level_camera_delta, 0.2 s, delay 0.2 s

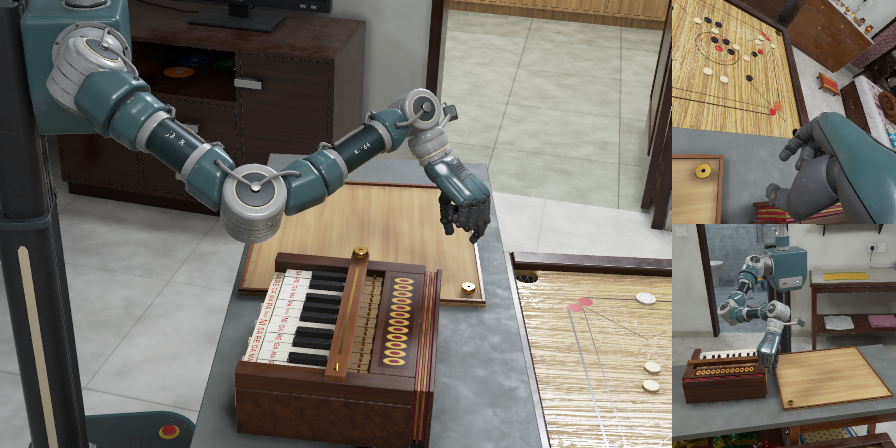R 235 790 1395, -1 100 -1, 83 1 -56, 17, tips 15 24 124, 15 69 125, 6 44 74, -10 40 66, -22 39 59. Base. Camera 960, 1 49 87, 100 -2 0

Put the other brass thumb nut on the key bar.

R531528554499527500500t500500500i500500500m500500499l500500500 B500500500
